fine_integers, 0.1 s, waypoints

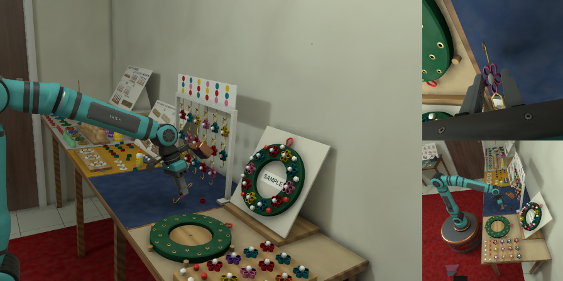R 679 -100 72, 28 -22 -94, 0 97 -22, 26. Base. Camera 91 -1139 601, 54 80 -26, 84 -54 6
67855,-10006,7223,-395,28450,-3232,2588,0,0,0

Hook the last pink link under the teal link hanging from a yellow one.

70298,-9516,8208,-107,26463,-3322,2174,99,-6,-1
